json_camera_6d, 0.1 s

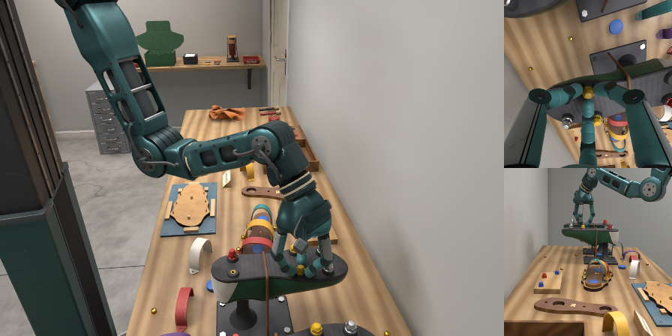R 91 181 664, 2 88 47, -76 -29 58, 19, tips 0 -18 152, 16 9 153, -15 9 152. Camera 654, -2 -88 -47
{"arm": {"position": [0.091, 0.181, 0.664], "rotation": [-0.647, 0.368, -0.668, -0.762, -0.288, 0.579], "gripper": 0.019, "thumb": [0.000, -0.018, 0.152], "index": [0.016, 0.009, 0.153], "middle": [-0.015, 0.009, 0.152]}}

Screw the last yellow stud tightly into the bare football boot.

{"arm": {"position": [0.091, 0.182, 0.664], "rotation": [-0.648, 0.367, -0.667, -0.761, -0.290, 0.580], "gripper": 0.009, "thumb": [0.000, -0.013, 0.152], "index": [0.011, 0.006, 0.152], "middle": [-0.011, 0.007, 0.152]}}
